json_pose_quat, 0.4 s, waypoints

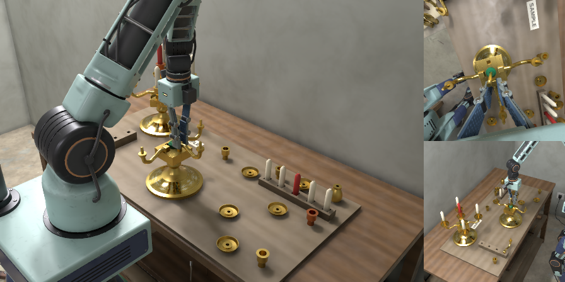R 434 190 976, 0 -1 -100, 100 0 0, 15. Base. Camera -275 -616 1613, 62 60 -51, 70 -71 1
{"arm": {"position": [0.434, 0.190, 0.976], "rotation": [0.001, 0.706, 0.708, -0.003], "gripper": 0.015}, "base": [0.000, 0.000, 0.000]}

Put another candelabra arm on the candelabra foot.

{"arm": {"position": [0.434, 0.190, 0.961], "rotation": [0.001, 0.706, 0.709, -0.004], "gripper": 0.006}}
